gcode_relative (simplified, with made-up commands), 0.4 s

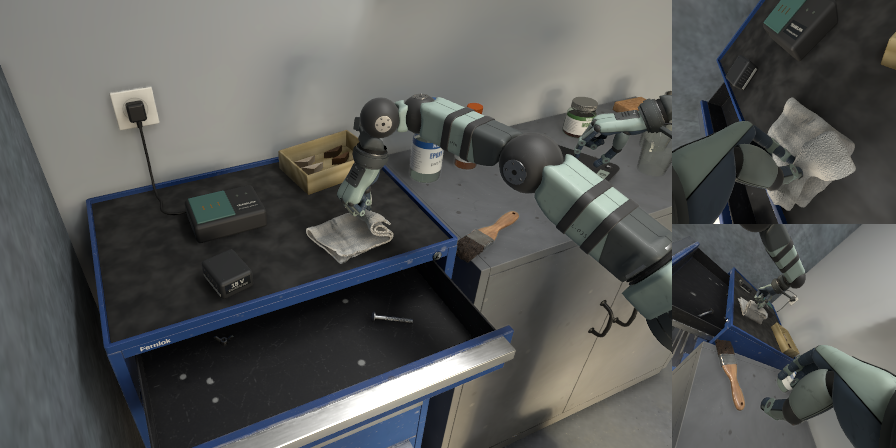R 437 -37 268, 23 22 -95, 67 67 32, 18, tips 13 18 104, 13 61 106, 5 37 63, -8 34 55. L 611 385 188, 1 -38 -92, 5 -92 38, 0, tips 13 -28 105, 14 -43 105, 5 -38 53, -8 -36 47. Camera -87 864 806, 68 -41 -61, -51 -86 0

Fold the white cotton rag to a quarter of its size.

T2 G91 G1 X-0.2 Y10.6 Z-2.7 A3.6 B0.2 C0.5 S0.0
